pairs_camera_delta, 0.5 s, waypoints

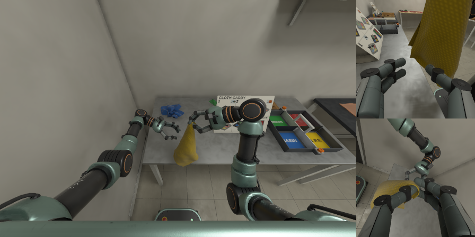R 63 22 524, -74 22 63, -17 -98 13, 0, tips 0 -4 143, 12 5 145, -12 4 144. L -13 92 718, 90 43 5, -31 72 -63, 36, tips 0 27 146, 12 -26 147, -12 -26 146. Base. Head 0 49. Camera 1610, 0 -66 -75

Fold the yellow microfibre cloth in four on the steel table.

R: position x=+0 y=+0 z=+0 thumb thumb_x=+0 thumb_y=+14 thumb_z=-8 index index_x=+0 index_y=-11 index_z=-5 middle middle_x=+0 middle_y=-11 middle_z=-5 | L: position x=+8 y=-1 z=-2 rotation rx=+0.0 ry=+0.2 rz=-0.3 thumb thumb_x=+0 thumb_y=+0 thumb_z=+0 index index_x=+0 index_y=+0 index_z=+0 middle middle_x=+0 middle_y=+0 middle_z=+0 | base forward=+0 left=+0 turn_left=+0.0
